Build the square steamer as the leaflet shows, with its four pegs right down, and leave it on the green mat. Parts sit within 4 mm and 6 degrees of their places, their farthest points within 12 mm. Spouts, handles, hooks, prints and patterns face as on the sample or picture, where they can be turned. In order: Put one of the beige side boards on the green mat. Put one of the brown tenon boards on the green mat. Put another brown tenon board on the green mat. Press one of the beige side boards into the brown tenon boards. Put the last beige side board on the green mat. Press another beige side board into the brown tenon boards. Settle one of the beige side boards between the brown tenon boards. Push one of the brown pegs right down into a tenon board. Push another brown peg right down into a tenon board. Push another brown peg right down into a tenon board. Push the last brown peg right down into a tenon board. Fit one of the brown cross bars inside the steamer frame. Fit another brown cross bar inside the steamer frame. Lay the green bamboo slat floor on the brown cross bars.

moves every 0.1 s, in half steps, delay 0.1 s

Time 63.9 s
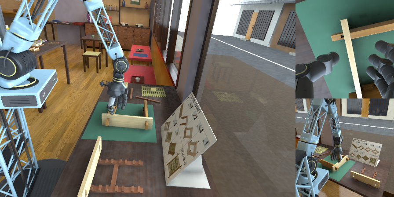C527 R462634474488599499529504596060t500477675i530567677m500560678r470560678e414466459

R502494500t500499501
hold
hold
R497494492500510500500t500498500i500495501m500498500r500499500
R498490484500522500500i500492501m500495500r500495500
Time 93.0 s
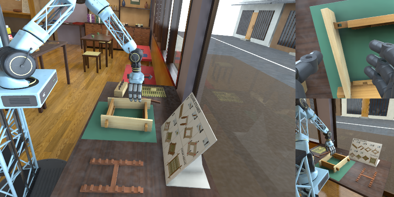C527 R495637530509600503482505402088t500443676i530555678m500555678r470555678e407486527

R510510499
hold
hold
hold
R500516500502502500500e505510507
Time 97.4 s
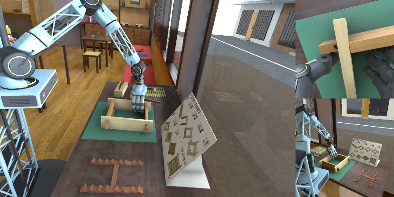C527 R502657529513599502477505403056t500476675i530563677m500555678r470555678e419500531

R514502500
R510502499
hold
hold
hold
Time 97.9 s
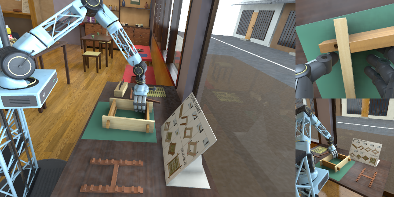C527 R504657529513599502477505403056t500476675i530563677m500555678r470555678e420501531

R508502501
R514502500
R518502499
R516502500
hold
hold
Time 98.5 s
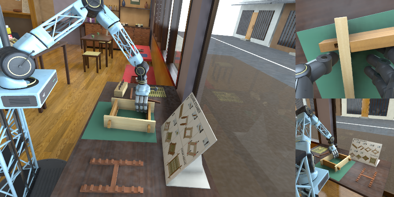C527 R507657529513599502477505403056t500476675i530564677m500555678r470555678e421503531

hold
R498486500
R496470501
R494452501
R494438499t500499500
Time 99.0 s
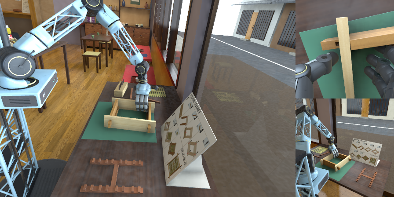C527 R507653529513599502477505403056t500476675i530563677m500555678r470555678e419499530

R496426499t500498500
R496424499
R496438501
R498456500
R498478500
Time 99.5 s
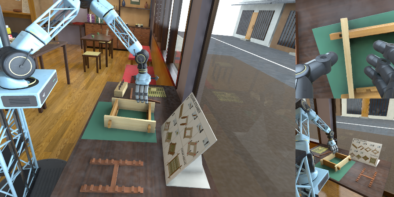C527 R505635529513599503477506403058t500474676i530563677m500555678r470555678e410489527

hold
hold
hold
Rt500482500i500480501m500488500r500488500
Rt500481501i500483501m500491500r500491500
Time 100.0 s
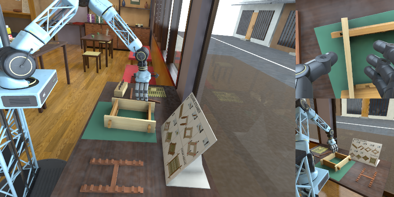C527 R505633529513599503477505403058t500474676i530563677m500555678r470555678e410489527

Rt500477500i500490500m500497500r500497500
Rt500482500i500503500m500506500r500506500
Rt500484500i500509500m500510500r500510500
Rt500486500i500511500m500511500r500511500
Rt500487500i500512500m500511500r500511500
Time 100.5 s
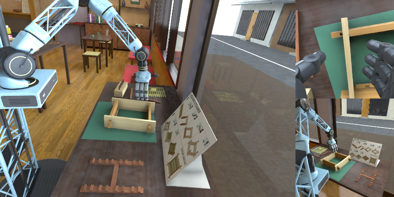C527 R505633529513599503477505403081t500448676i530552678m500552678r470552678e410489527

Rt500487500i500512500m500511500r500512500
Rt500488500i500512500m500512500r500512500
Rt500487500i500511500m500512500r500512500
Rt500489500i500511500m500512500r500511500
Rt500489500i500510500m500510500r500511500
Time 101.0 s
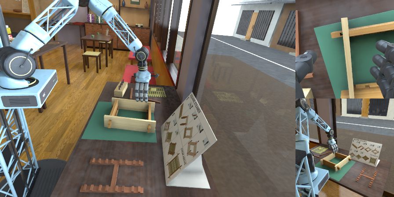C527 R505633529513599503477505403117t500430677i530570678m500570679r470570679e410489527

R496500488t500513499i500495499m500495499r500495499
R492502471500498500500t500518499i500489499m500490499r500490499
R483502448500496498500t500514499m500490499
R474502427501494492500i500492500m500492500r500493500
R467502412502494488500i500492500m500492500r500492500
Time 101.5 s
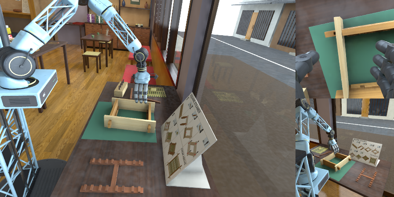C527 R503634521514599503479506402106t500438676i530566678m500567678r470567678e410484521

R464504400502494484500t500501500i500490500m500489500r500490500e498450426
R463506396498494486500t500504500i500489500m500489500r500489500e499458434
R463506398493494497500t500507500i500489500m500488500r500489500e505474447
R466506400490494512500t500508500i500488500m500488500r500489500
R470508399485494524500t500508500i500488500m500488500r500488500
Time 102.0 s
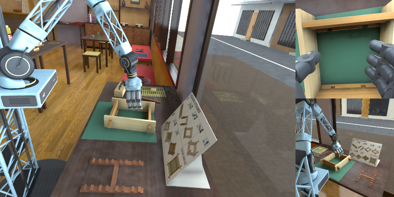C527 R493635494522597503486506401087t500442676i530551678m500551678r470553678e411475504

R470508405486494530500t500507500i500488500m500488500r500488500
R474508413488494530500t500508500i500488500m500489500r500488500
R480512428491496523500t500510500i500488500m500488500r500488500
R486520458494498513500t500511500i500488500m500488500r500488500
R495518480497498505500t500512500i500489500m500488500r500488500
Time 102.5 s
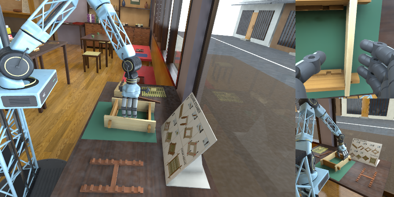C527 R486638473501600494491495401062t500451676i530535678m500536678r470537678e417480505

Rt500512500i500496500m500495500r500495500
R500500498t500512500i500496500m500496500r500495500
Rt500512500m500498500r500497500
Rt500506498i500496499m500495499r500495499
Rt500501500i500499500m500499500r500499500
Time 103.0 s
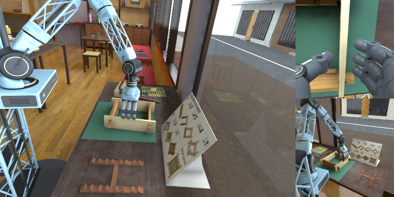C527 R485640470500600493492493401032t500469676i530525678m500525678r470525678e419481505

R500500500t500502500r500499500
R500512500t500505499i500499500m500499500r500498500
R502526500t500514495i500494498m500494498r500493498
R502536500t500501500i500500501m500500501r500501500
R500542502t500501500i500499500m500499500r500499500
